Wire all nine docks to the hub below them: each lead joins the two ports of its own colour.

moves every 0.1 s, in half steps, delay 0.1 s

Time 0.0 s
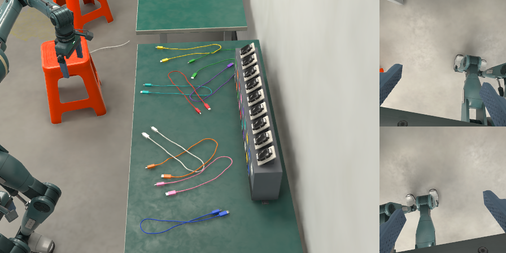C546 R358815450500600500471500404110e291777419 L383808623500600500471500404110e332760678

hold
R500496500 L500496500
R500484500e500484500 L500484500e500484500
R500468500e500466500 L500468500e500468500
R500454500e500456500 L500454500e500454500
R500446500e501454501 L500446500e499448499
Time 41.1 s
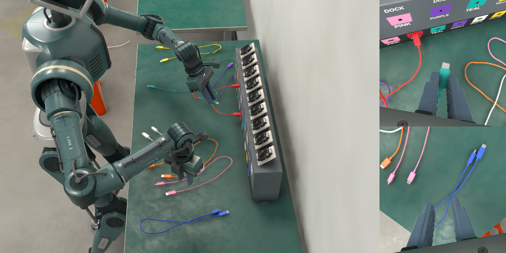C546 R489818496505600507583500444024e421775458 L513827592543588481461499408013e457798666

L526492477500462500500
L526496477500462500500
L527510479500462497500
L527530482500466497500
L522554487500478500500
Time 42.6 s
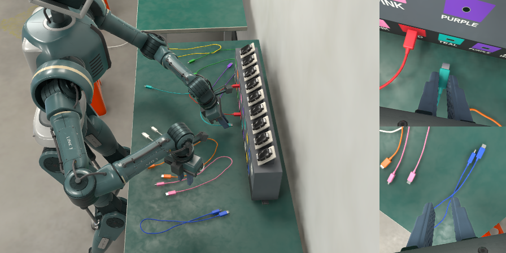C546 R489818496505600507583500444024e421775458 L525850585547588500502499400013e457803647

L530498503499500499500
L540498501500498497500
L540500501
L533498500500500497500
L523500502
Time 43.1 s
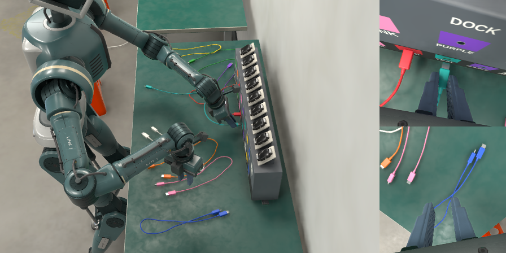C546 R489818496505600507583500444024e421775458 L534850586549587500503499400013e459800643

L521500500500500497500
L526500501500500494500
L533500502
L536500502500500492500
L533500502
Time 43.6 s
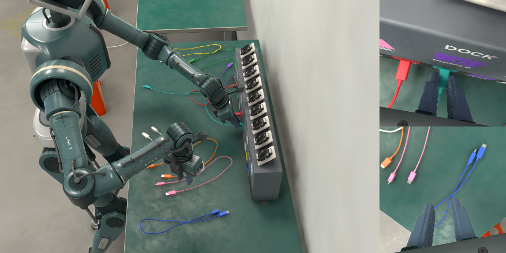C546 R489818496505600507583500444024e421775458 L536850586548587501503499400013e460799641

L530500503
L519500503500502494500
L506500503499502499500
L504500501
L504500501
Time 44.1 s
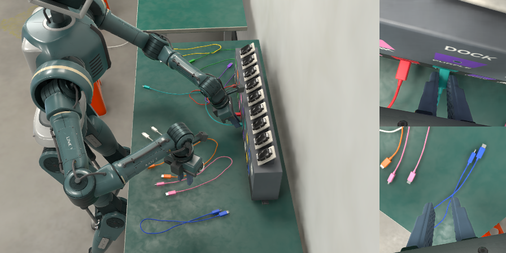C546 R489818496505600507583500444024e421775458 L536850586548588500503498400013e460799642

hold
hold
L504500501501500499511
hold
L504500501
hold
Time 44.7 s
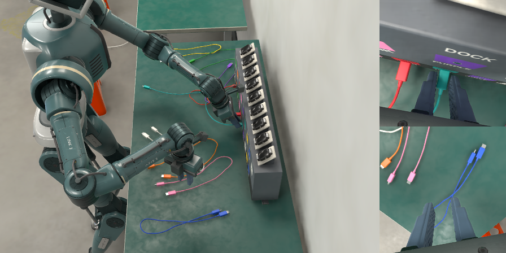C546 R489818496505600507583500444024e421775458 L537850586549587500503499400024e460799641

L499496499
L493486499
L486468501e504494520
L473440500e507490528
L463418502e509486532
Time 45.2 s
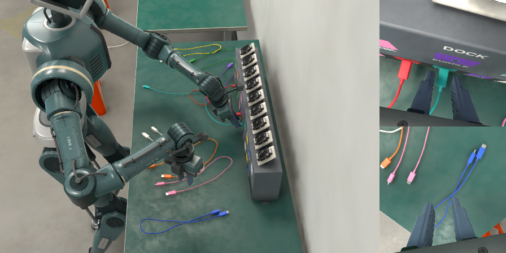C546 R489818496505600507583500444024e421775458 L535846586549587500503499400024e461798645

L457406512497498500500
L459410531497492500504
L470436564496486502500
L480466592496480502500
L488490610496476502500
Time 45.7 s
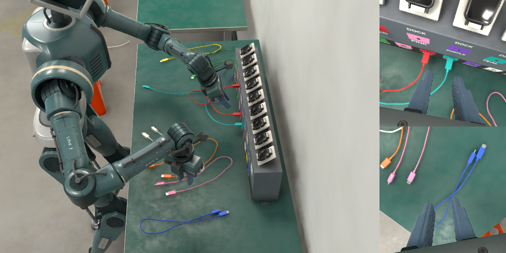C546 R489818496505600507583500444024e421775458 L525825595549587501509496400028e460797658

L492496614494476500500e470506581
L495500608494478500500e469502577
L496500601494480500500e468502568
L495504587494482500500e471502557
L496504582496482499500
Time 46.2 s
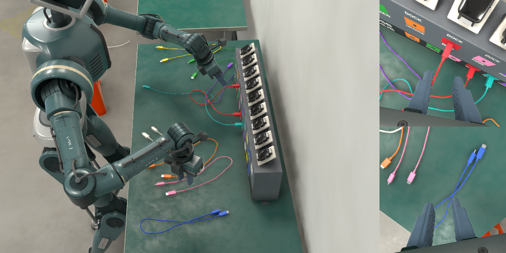C546 R489818496505600507583500444024e421775458 L523824623548587506529491405028e452798677

L495510590496480499500
L494520602496478499500
L495528608496478499500
L493534609494478497500
L495538608494476497500
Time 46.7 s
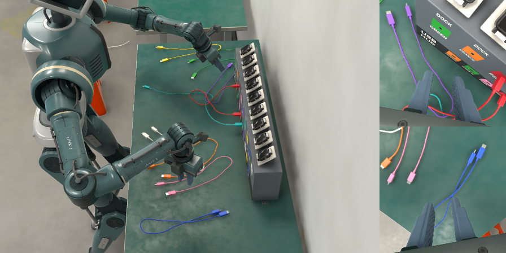C546 R489818496505600507583500444024e421775458 L522829648548587512546487412028e439799691

L495540608494476497500e449492548
L493540607494478497500e453488544
L494540605496478496500e455490538
L504540603496478496500
L521536591496480496500
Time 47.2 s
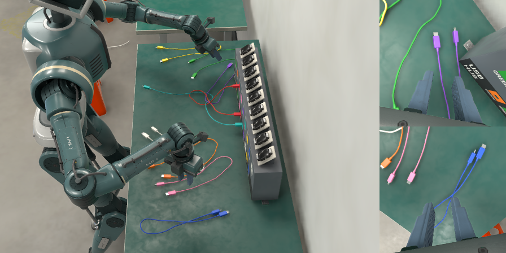C546 R489818496505600507583500444024e421775458 L520840676547587517562481424028e427797702

L554526551497488497500
L578518508
L564520488
L533524490
L510518495
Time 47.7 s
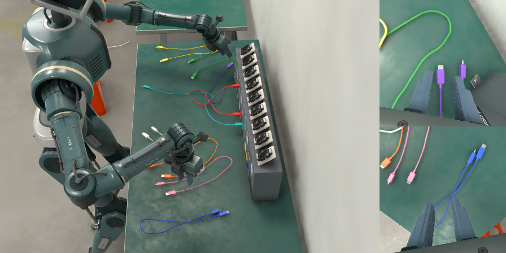C546 R489818496505600507583500444024e421775458 L533847684547586519567479429028e436799694

hold
hold
hold
L501500499
hold
L501502499500498497500
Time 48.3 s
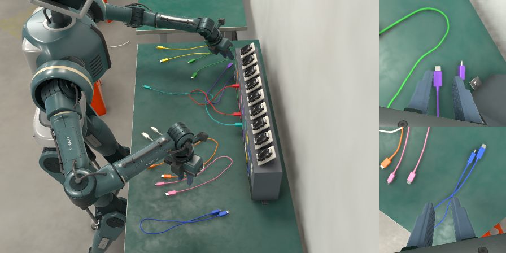C546 R489818496505600507583500444024e421775458 L534848684547586519567479429028e436800694

L501504499503498494500
L501512499505496488500
L501520499509494481500
L500526497510492480500
L500526497510494482500
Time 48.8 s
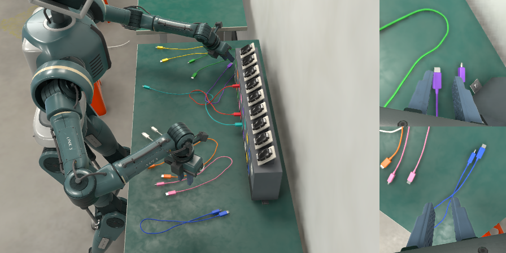C546 R489818496505600507583500444024e421775458 L534852683556579525567474431028e433803693

L501526499507496490500
L500524500
L500518500
L500510500
hold
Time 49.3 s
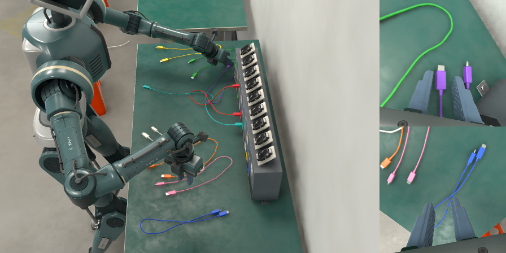C546 R489818496505600507583500444024e421775458 L535857683559576528568473431028e432806691

hold
L500500500500500500472
hold
hold
hold
hold
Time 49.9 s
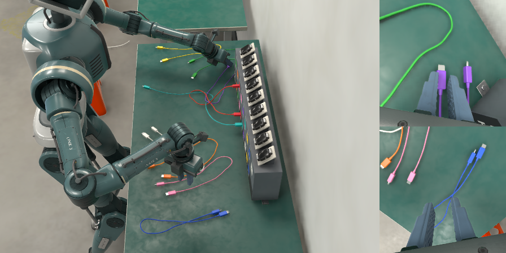C546 R489818496505600507583500444024e421775458 L535857683559575529568473431013e432806691

hold
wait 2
L494490497
L483480492501500501500
L456482480503496503500e480496517
L433494467504494504500e470502516
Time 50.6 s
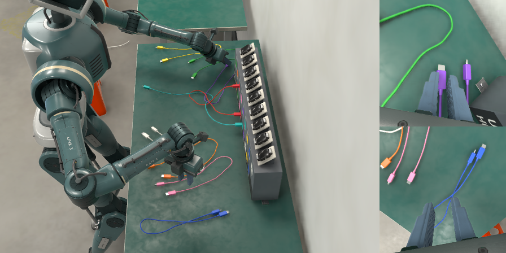C546 R489818496505600507583500444024e421775458 L530854681558576530568474432013e429805693

L421502462506492505500e465508512
L424504462506492505500
L446512473504494504500
L469520486503498503511
L488516495
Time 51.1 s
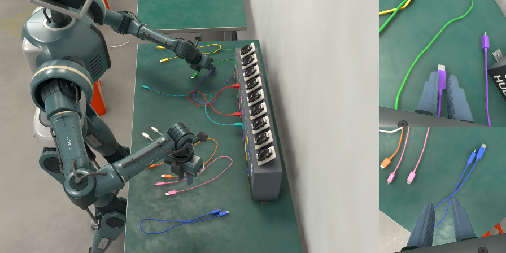C546 R489818496505600507583500444024e421775458 L514856673554576536573480434013e422808694

L497508497
hold
L500498500
L500488500499500501500
L501476501499498504500
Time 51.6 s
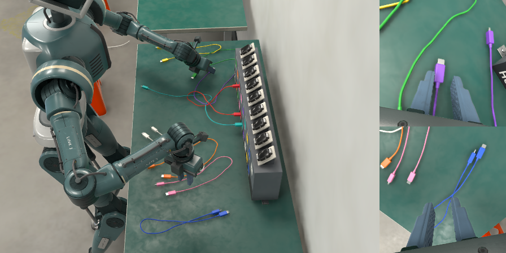C546 R489818496505600507583500444024e421775458 L514856673553577536573480434024e422808694

L503472500499496513500
L501476499498496523500
L501478499497496530500
L500480497497496530500
L500484497498498523500
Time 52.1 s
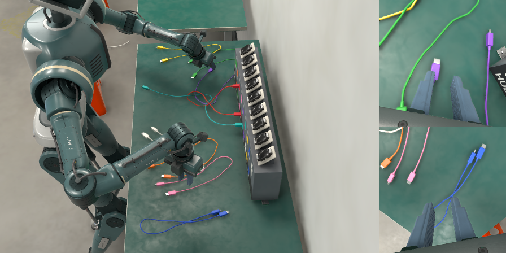C546 R489818496505600507583500444024e421775458 L514850673536586536577494437024e430806692

L500490497498498514500
L500496500499498507500
L500498500500500503500
L500500500
hold
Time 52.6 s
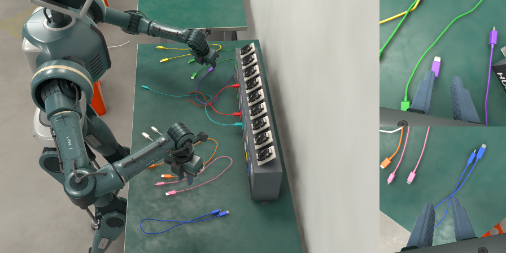C546 R489818496505600507583500444024e421775458 L514849673530589536578499437024e433805690

L500502503
L499512510501498499500
L500522518
L500534521501498499500
L498538520
L498534511e496502502
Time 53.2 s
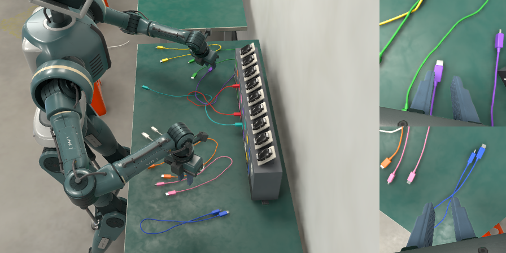C546 R489818496505600507583500444024e421775458 L514854676530588537579499438024e431806691

L500524506
L501514501
hold
hold
L500500500501500501476
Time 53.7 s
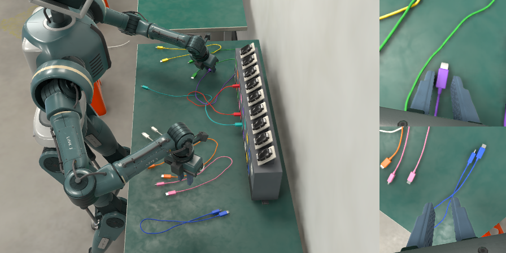C546 R489818496505600507583500444024e421775458 L514858677530588537579499438024e431806691

hold
hold
hold
hold
hold
L499484499
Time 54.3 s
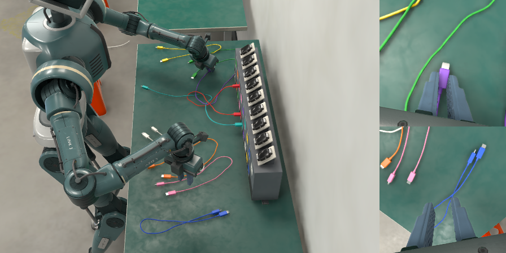C546 R489818496505600507583500444024e421775458 L514858677530588537579499438013e431806691

L495468493500502500500
L483466468500514500500
L466474442500526500500
L453482423500536500500
L450484418500538500500
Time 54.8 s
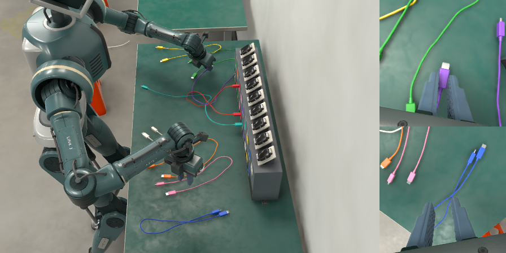C546 R489818496505600507583500444024e421775458 L509852669535588533570499429013e428806693

L452486416499538501500e486500509
L452486416500540503500e492500506
L452486419500540503500e495502503
L450486418500538500500e496506496
L450486418500538500500
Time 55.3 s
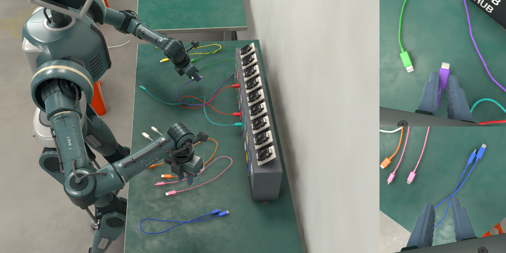C546 R489818496505600507583500444024e421775458 L496848647543588519541500409013e425807694

L450486415499538501500
L452486416500538503500
L453484420501538501500
L466466440500528500500
L481448459499518501500
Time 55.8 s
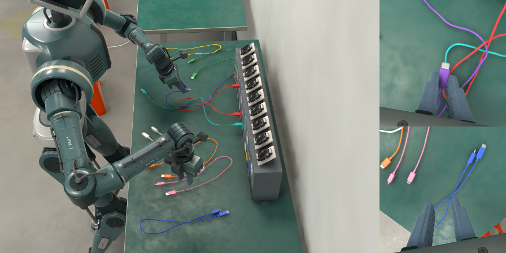C546 R489818496505600507583500444024e421775458 L483843626547588504508500400013e427809690

L505440464
L530444454e561496453
L552460436
L565476421
L569484414
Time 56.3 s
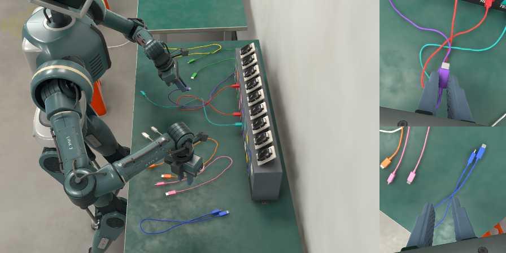C546 R489818496505600507583500444024e421775458 L490831613547589501503500400013e442809675

L569482414
L569482414
L570486415
L568502416
L565524419e527478425
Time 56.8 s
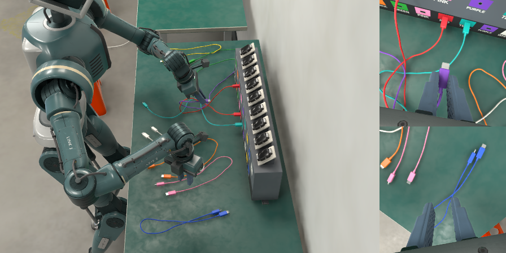C546 R489818496505600507583500444024e421775458 L508827591546589502503500400013e456804652

L557552427497502497500e515488435
L549572439e503498443
L544584451e496502448
L542582462
L533566478
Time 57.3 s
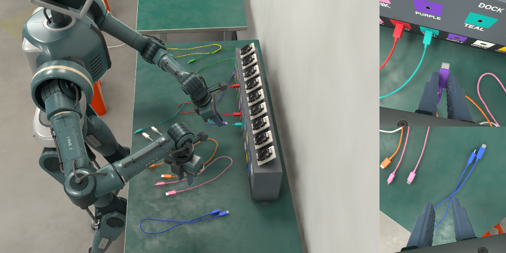C546 R489818496505600507583500444024e421775458 L521842574547588501502500400013e457802636

L522546493
L510526501
L503510503
hold
hold
